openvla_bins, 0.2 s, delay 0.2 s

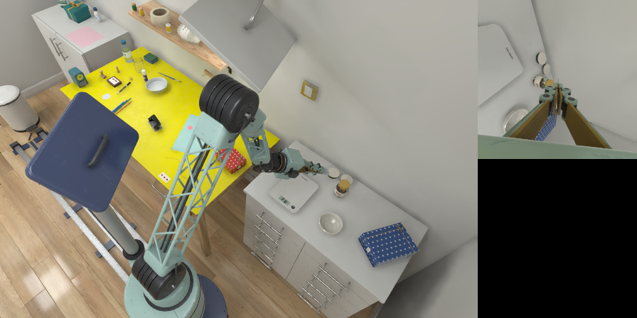R 374 50 1400, 83 14 53, 50 -59 -63, 0. Base. Camera 1445, 1 -59 -81

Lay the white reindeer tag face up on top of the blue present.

128 128 128 128 128 128 0 136 100 113
